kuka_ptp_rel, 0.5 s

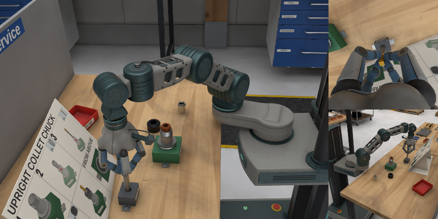R joints 20 -70 42 46 20 91 8, 550 296 121, 0 1 -100, 93 36 0, 10, tips 0 -19 155, 14 0 153, 0 10 152, -14 0 153. Torso joints 538. Base. Camera 381 1015 834, 5 -81 -58, -100 -2 -5

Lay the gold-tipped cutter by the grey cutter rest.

PTP_REL {A1 3.90, A2 -4.58, A3 4.16, A4 -4.00, A5 1.53, A6 -0.15, A7 -0.85}
GRIP(0.0)
SET_index({index_x 0.0, index_y -1.0, index_z 0.0})
SET_middle({middle_x 0.0, middle_y 1.1, middle_z 1.0})
SET_ring({ring_x 0.0, ring_y -1.0, ring_z 0.0})
